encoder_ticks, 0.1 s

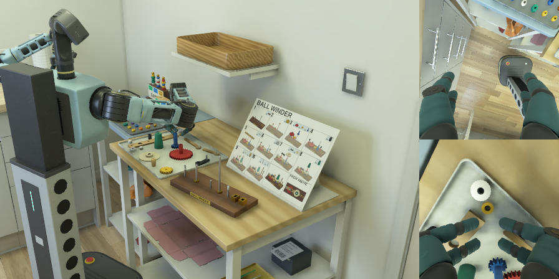R joints 71 26 -76 77 -108 91 -62, 542 -119 814, 1 0 -100, 35 -94 0, 26, tips 19 -21 109, 19 21 109, -19 21 109, -19 -21 109. L joints 78 96 -46 128 -68 114 -54, 302 371 1046, 0 0 -100, 0 -100 0, 112, tips 19 66 131, 19 -66 131, -19 -66 131, -19 66 131. Torso joints 624. Base. Camera -925 -1338 1620, 75 53 -40, 58 -81 0
2857,2342,1189,2922,818,3085,1346,26,19,-21,109,19,21,109,-19,21,109,-19,-21,109,2939,3145,1522,3499,1274,3346,1438,112,19,66,131,19,-66,131,-19,-66,131,-19,66,131,624,0,0,2048

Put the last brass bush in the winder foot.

2863,2329,1182,2897,823,3085,1274,27,19,-21,109,19,22,109,-19,21,109,-19,-21,109,2939,3145,1522,3499,1274,3346,1438,112,19,66,131,19,-66,131,-19,-66,131,-19,66,131,624,0,0,2048
